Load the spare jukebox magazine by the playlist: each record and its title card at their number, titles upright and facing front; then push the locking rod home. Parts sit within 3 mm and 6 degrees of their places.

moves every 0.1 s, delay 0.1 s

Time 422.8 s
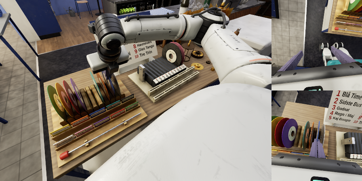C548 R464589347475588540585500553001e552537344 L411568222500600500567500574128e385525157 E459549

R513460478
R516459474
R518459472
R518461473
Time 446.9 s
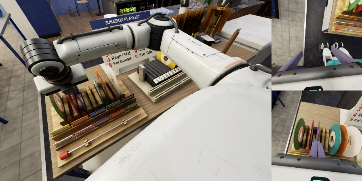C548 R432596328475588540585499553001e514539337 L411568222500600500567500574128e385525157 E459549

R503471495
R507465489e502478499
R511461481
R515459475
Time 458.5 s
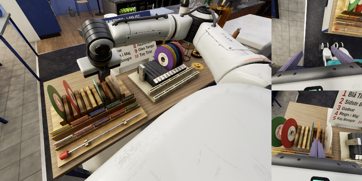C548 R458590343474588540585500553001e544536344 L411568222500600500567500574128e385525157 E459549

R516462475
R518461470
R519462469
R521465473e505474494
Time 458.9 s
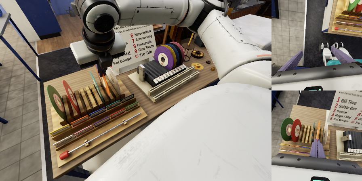C548 R463576335474588540585500553001e545527343 L411568222500600500567500574128e385525157 E459549

R524469479e514470492
R529477490499500499500e524482494
R534486504e536499497
R539494517e547511496
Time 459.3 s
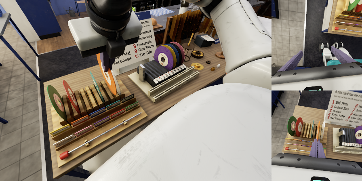C548 R475560324474588540585500553001e552517340 L411568222500600500567500574128e385525157 E459549

R542500526500499500500e555519491
R543502530e558523486
R544503531
R543503531500500499500
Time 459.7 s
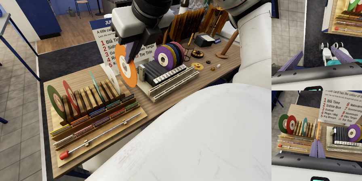C548 R493559334473588540584501554001e576525336 L411568222500600500567500574128e385525157 E459549

R542503532500499499500
R540503534
R537502536
R534502538
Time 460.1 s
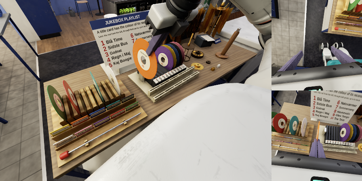C548 R512561349473588539583501556001e597535325 L411568222500600500567500574128e385525157 E459549

R531502541501499499500
R528503544
R525502546
R523502548501500500500
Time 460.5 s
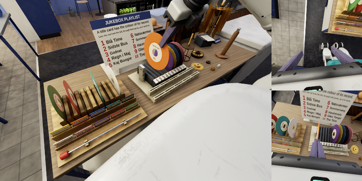C548 R526562367473588538582500557001e605539317 L411568222500600500567500574128e385525157 E459549

R521503548
R520506545501499500500
R517511539
R513515530
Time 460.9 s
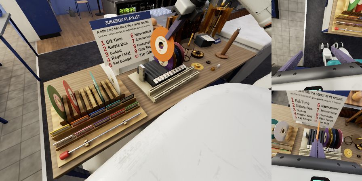C548 R534563386473588538582501557001e604539318 L411568222500600500567500574128e385525157 E459549

R508519521
R504522514
R503526509
R502526506
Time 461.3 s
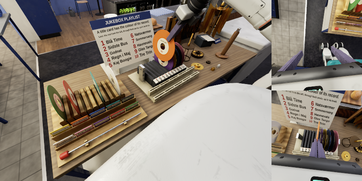C548 R540572398473588538582500558001e604539318 L411568222500600500567500574128e385525157 E459549

R501522503
R500515500
hold
R500501500
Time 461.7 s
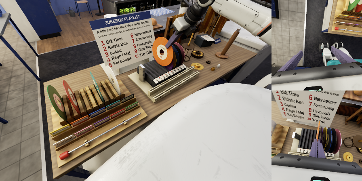C548 R541582400473588539582500558001e605539317 L411568222500600500567500574128e385525157 E459549

hold
hold
R499505500
R499511500
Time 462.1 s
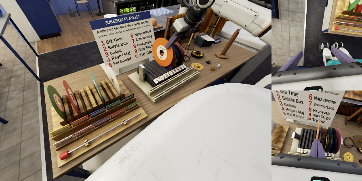C548 R541582400473588539582500558001e605540317 L411568222500600500567500574128e385525157 E459549

R500518500
R500522500
R500522500
R500520500
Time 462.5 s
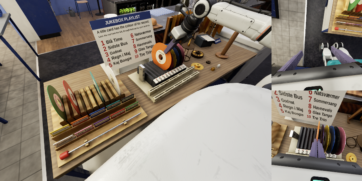C548 R540591400473588539582500558001e606540316 L411568222500600500567500574128e385525157 E459549

R500516500
R500510499
R500504499
hold
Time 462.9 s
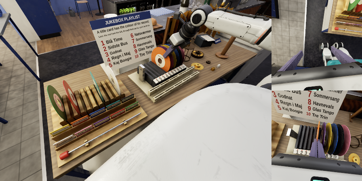C548 R541597400473588539582500558001e606540315 L411568222500600500567500574128e385525157 E459549

R500500500
hold
R500500500499500499512
hold
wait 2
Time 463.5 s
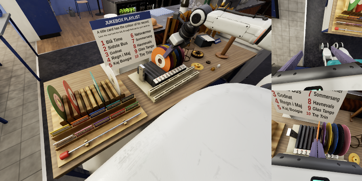C548 R540597400473589538582500558001e606540316 L411568222500600500567500574128e385525157 E459549

hold
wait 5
R500499500
R502492497
R505482492e507503493
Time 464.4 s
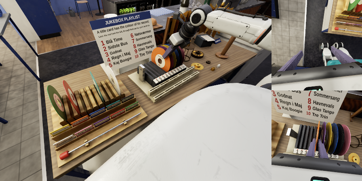C548 R541597400473589538582500558013e606540316 L411568222500600500567500574128e385525157 E459549

R508472488e509503490
R508467485500500500503e508502490
R498472481e506501494
R485481477e502500499
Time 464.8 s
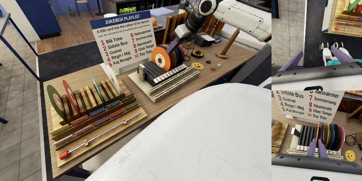C548 R543585395473588538582500558013e609540312 L411567222500600500567500574128e385525157 E459549

R470491475e498499505
R460497473e493498510
R456500471e489498515
R455501471500501500500
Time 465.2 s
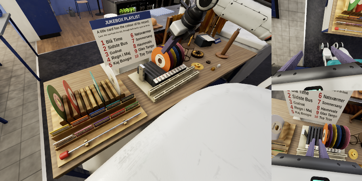C548 R534580385473588539582500557016e607540314 L411567222500600500567500574128e385525157 E459549

R455501471
R455501471
R455500471499500501500
R456500471e470493524
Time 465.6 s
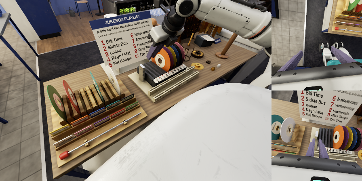C548 R512580371474588539583499556016e599539323 L411568222500600500567500574128e385525157 E459549

R456500471e464490525
R456499472
R456501471500501500500
R455500471
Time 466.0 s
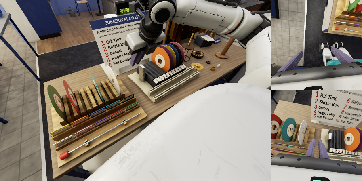C548 R492580358474588539583500556016e583536334 L411568222500600500567500574128e385525157 E459549

R455500471e449492518
R456500471e448490513
R456500472e447492509
R455500472499501501500e444493504
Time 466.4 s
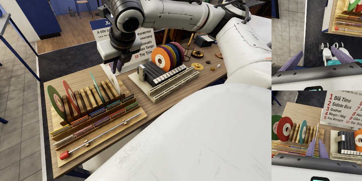C548 R472581345475588540583499555016e560532342 L411568222500600500567500574128e385525157 E459549

R456500471e443493499
R456500471e445494495
R456500471e447494491
R456500471
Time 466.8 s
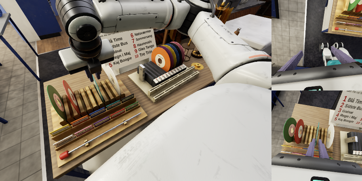C548 R453580332475589539584500554016e534529342 L411568222500600500567500574128e385525157 E459549

R456500471500500501500
R456500471
R456500472
R457501474500501501500
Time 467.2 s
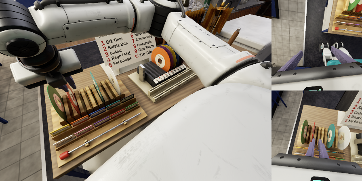C548 R435581320475589539584500554016e511527335 L411568222500600500567500574128e385525157 E459549

R466506482
R476512492e482503487
R486515501
R492513504
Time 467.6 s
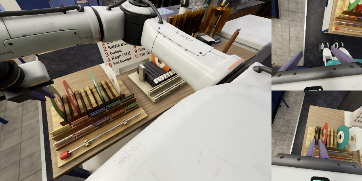C548 R418583310476589540585500552016e497528325 L411568222500600500567500574128e385525157 E459549

R496508503
hold
hold
R501500501
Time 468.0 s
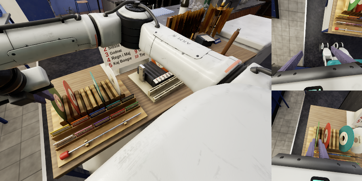C548 R415587311475588540585500553016e496530325 L411568222500600500567500574128e385525157 E459549

R500501501
R498506503
R497512506
R496515507
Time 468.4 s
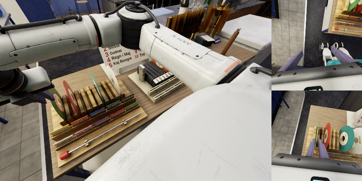C548 R415588312475588540585500553016e496531325 L411568222500600500567500574128e385525157 E459549

R496516508
R496515507501499500500
R497513506
R498507503500500500500
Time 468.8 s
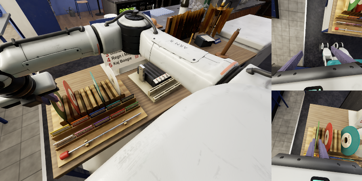C548 R413595315475588540585500553016e496535325 L411568222500600500567500574128e385525157 E459549

hold
hold
R500500500500500500484
hold
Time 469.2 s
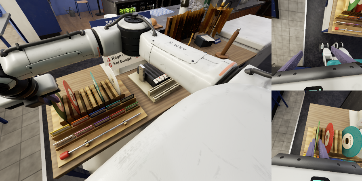C548 R413597316475588540585500553016e496536325 L411568222500600500567500574128e385525157 E459549

hold
hold
R500499500
R500491499
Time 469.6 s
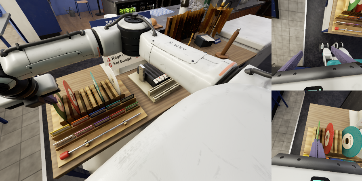C548 R413597316475588540585500553001e496536325 L411568222500600500567500574128e385525157 E459549

R501480498
R504470495e500482498
R507464490e500479497
R511461482e502478497
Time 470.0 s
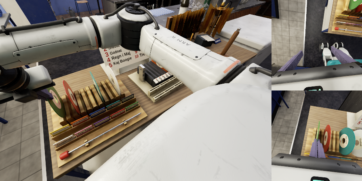C548 R414587314475588540585500553001e496531325 L411568222500600500567500574128e385525157 E459549

R515460475e499478494
R517459472e500474492
R518459471e502465489
R519461474e507459488
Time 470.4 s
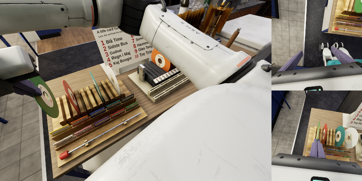C548 R420571305475588540585500553001e497521323 L411568222500600500567500574128e385525157 E459549

R522465479e512461490
R527474490e521466497
R532482502e528476506
R537491515e534490517
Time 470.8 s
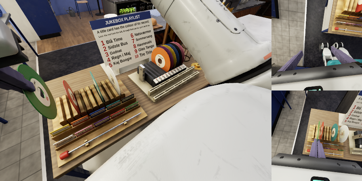C548 R430556296475588540585500553001e503504320 L411568222500600500567500574128e385525157 E459549

R541498523
R544501528500499499500
R545502530
R545502530
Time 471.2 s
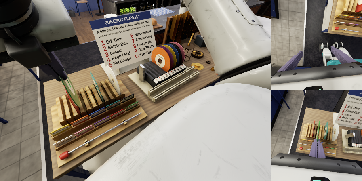C548 R448554305474588540584500554001e520503329 L411568222500600500567500574128e385525157 E459549

R544503530
R544503530500500499500
R544502530e557516509
R545502529500499499500e559517503
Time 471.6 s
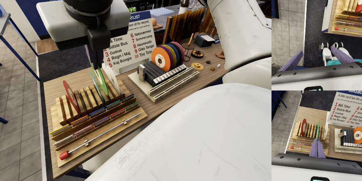C548 R467555319474588540584500555001e543510338 L411568222500600500567500574128e385525157 E459549

R545502529e558521499
R544502530e556522494
R544502529
R544502529500500500500
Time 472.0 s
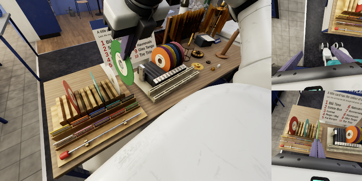C548 R487556332474588539583500556001e569519337 L411568222500600500567500574128e385525157 E459549

R544502530
R542502531500500499500
R540501532
R536501535
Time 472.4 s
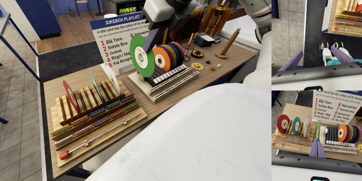C548 R506557345473588538583501556001e591531329 L411568222500600500567500574128e385525157 E459549

R533502538501500500500
R529502542
R526501544501500499500
R522501547
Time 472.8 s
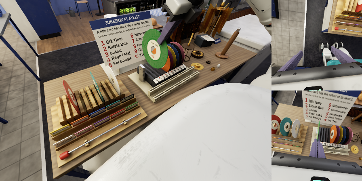C548 R523557365473588538582501557001e602537320 L411568222500600500567500574128e385525157 E459549

R519502548
R517505546501499500500
R515509541
R511514533
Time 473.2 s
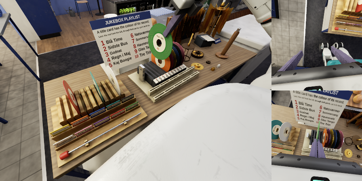C548 R532559385473588538581500558001e602538320 L411568222500600500567500574128e385525157 E459549

R507518524
R504521516
R503524510
R502528506
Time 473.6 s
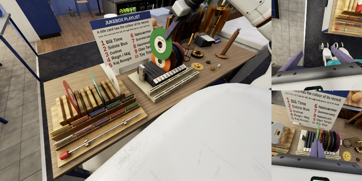C548 R535567394473588538581500558001e602538320 L411568222500600500567500574128e385525157 E459549

R501531503500500500500
R500527501
R500520500
R500510500
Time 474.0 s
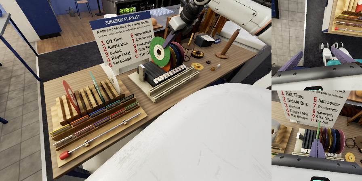C548 R535579396473588538581500558001e604540318 L411568222500600500567500574128e385525157 E459549

hold
R499500500
hold
R500501500
R500505500
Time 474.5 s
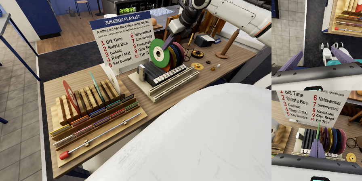C548 R535582396473588538581500558001e604540318 L411568222500600500567500574128e385525157 E459549

R500511499
R500518499
R500522500
R500522500
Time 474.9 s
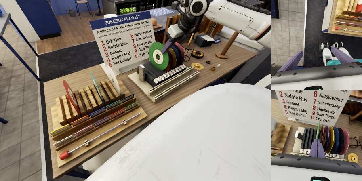C548 R535587396473588538582500558001e605540317 L411568222500600500567500574128e385525157 E459549

R500521500
R500516500
R500510500
hold
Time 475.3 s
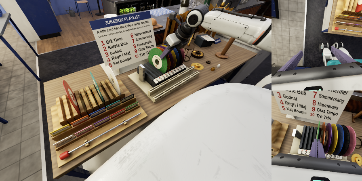C548 R535596396473588538581500558001e606540316 L411568222500600500567500574128e385525157 E459549

R500501500
hold
hold
R500500500500500500512
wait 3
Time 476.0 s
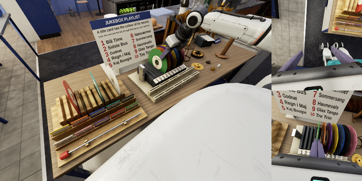C548 R535597396473588538581500558001e606540316 L411568222500600500567500574128e385525157 E459549

hold
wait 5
R501496498
R504488495e503503496
R507478491e506503493
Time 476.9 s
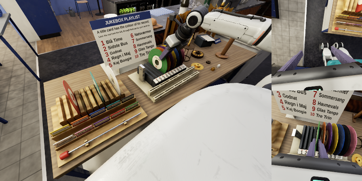C548 R535596396473588538581500558013e606540316 L411568222500600500567500574128e385525157 E459549

R509469486e507503491 Le500499500
R504469482500501500503
R494476480
R480485477
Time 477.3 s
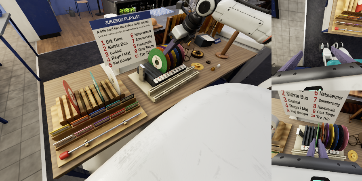C548 R538586391473588539582500558013e609541312 L411567222500600500567500574128e385525157 E459549

R466494474
R458499472499501500500
R457500471
R457500471
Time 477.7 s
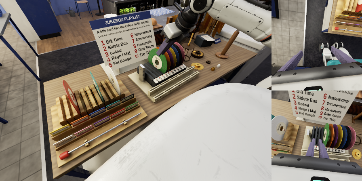C548 R527580380473588539582500557016e606540316 L411568222500600500567500574128e385525157 E459549

R457501471500501500500
R457501471
R457500471499501500500e469490525
R457500471
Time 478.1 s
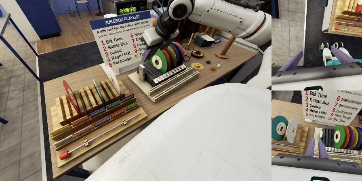C548 R506580366474588540583499555016e595538326 L411568222500600500567500574128e385525157 E459549

R457500472500501501500
R457501472
R458500472e453489519
R463504477499501500500
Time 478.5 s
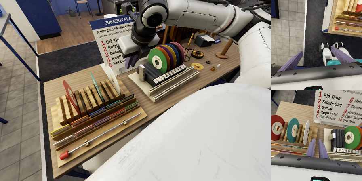C548 R487581353475588540584500554016e577534337 L411568222500600500567500574128e385525157 E459549

R473510487
R482514497
R490514503
R495511504
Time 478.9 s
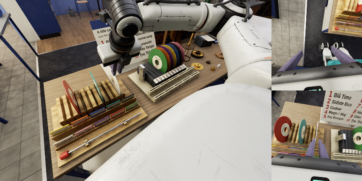C548 R475583346476588540585500553016e562532342 L411568222500600500567500574128e385525157 E459549

hold
hold
hold
hold
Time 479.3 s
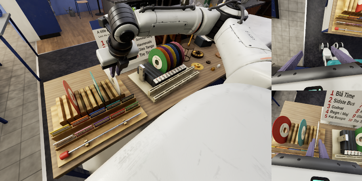C548 R473587347475588539585500553016e561533342 L411568222500600500567500574128e385525157 E459549

R498506503
R497512506501500500500
R496515507
R495516507
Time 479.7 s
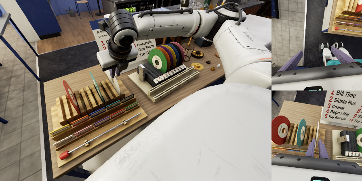C548 R472590349475588540585500553016e561534342 L411568222500600500567500574128e385525157 E459549

R496515506
R497513505
R498507503
hold
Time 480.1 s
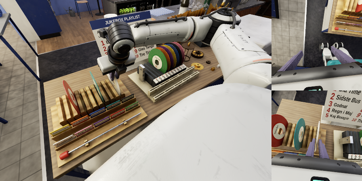C548 R470597351475588540585500553016e560537343 L411568222500600500567500574128e385525157 E459549

hold
R500500500500500500484
hold
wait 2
R500498500
